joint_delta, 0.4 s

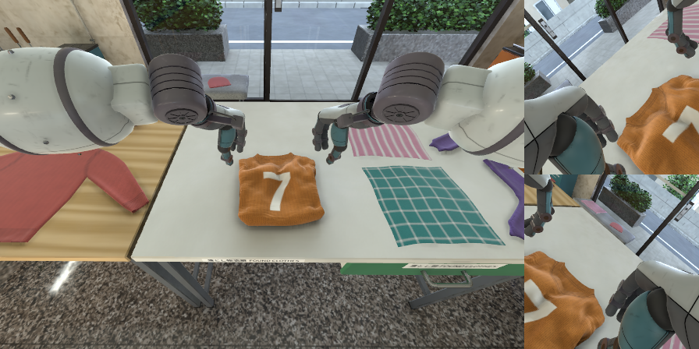R joints 120 62 -87 128 59 -67 55, 665 -174 904, 1 1 -100, 96 29 1, 35, tips 21 30 153, 30 85 154, 6 86 154. L joints 123 50 -90 127 56 -72 65, 664 81 900, 0 0 -100, -96 29 0, 35, tips 21 -30 153, 30 -84 154, 6 -86 154. Torso joints 327. Base. Head 0 48. Camera 244 0 1275, 67 0 -74, 0 -100 0

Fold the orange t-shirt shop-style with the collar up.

R477441493459447480562501t500500500i500502500m500500500 L479447493449455486547501t500499500i500498500m500499500 B500500500
